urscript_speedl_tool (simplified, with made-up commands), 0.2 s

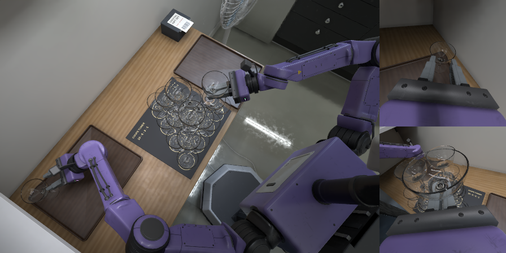R 108 621 327, -90 42 -8, -9 0 100, 10. L -446 777 47, -81 42 -40, -44 0 90, 36. Base. Camera 910, 6 95 32, 100 -6 0

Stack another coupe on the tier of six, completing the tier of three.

right: speedl(in_tool([-0.043, -0.007, 0.056, 0.00, 0.00, 0.00]), a=5)
right: rq_move(254)
left: speedl(in_tool([-0.145, -0.003, 0.085, 0.00, 0.00, 0.00]), a=5)
left: rq_move(158)
set_base([0.000, 0.000, 0.00])
